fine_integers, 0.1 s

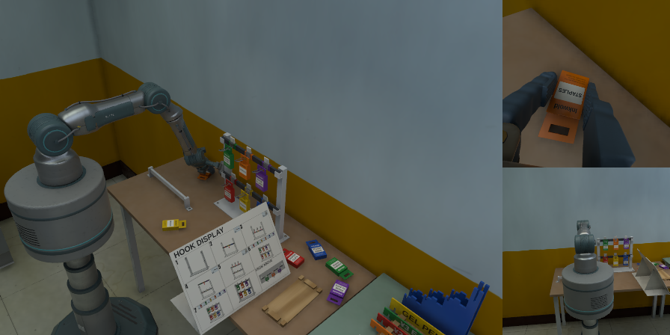R 734 -184 24, 67 11 -73, 16 -99 0, 49. Base. Camera -760 -1264 1240, 73 41 -55, 50 -87 1
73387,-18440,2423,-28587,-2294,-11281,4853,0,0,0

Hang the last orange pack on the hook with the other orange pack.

73130,-18586,4756,-28756,-3034,-11230,4465,-1,-4,-2
